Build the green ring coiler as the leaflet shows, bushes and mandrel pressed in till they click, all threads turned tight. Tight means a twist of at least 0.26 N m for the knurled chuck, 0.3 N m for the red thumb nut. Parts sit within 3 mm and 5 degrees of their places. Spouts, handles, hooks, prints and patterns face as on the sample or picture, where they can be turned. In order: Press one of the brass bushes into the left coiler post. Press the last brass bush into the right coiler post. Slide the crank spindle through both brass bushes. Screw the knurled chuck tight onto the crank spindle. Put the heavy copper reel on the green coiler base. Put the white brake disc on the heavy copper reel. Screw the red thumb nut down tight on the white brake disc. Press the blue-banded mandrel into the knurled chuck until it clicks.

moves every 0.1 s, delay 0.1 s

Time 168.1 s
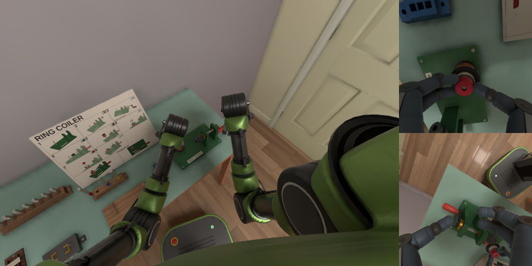C557 R537657362500600500472500404038t500473629i512527631m488527631e548653278 L477678355501600499463501593026t500521629i512479631m488477631e458648260

L500496498t500507500m500496500
L499487498i500496500
L495479496500499500500
L484474490500496500500
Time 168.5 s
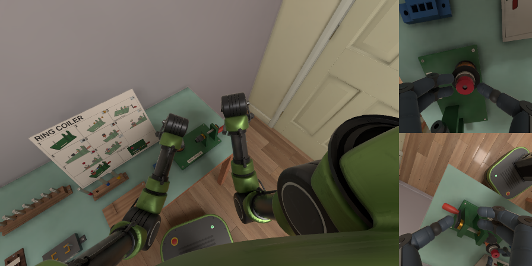C557 R537657362500600500472500404038t500473629i512527631m488527631e548653278 L476675355501600499463501593037t500528629i512473631m488473631e458648261

L470475481500493500500t500500501
L452479470500489500500
L440482461500486500500
L431484456500484500500
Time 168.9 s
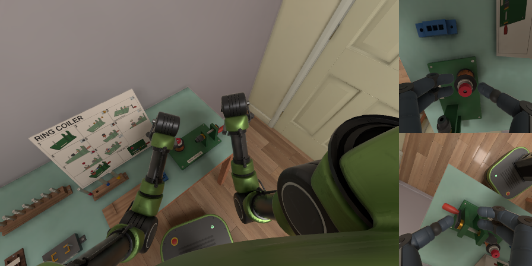C557 R537657362500600500472500404038t500473629i512527631m488527631e548653278 L462668346501600500452501588037t500528630i512473631m488473631e454650256

L428485453500483500500
L427487453500483501500
L427488452499482501500
L427489452499482501500
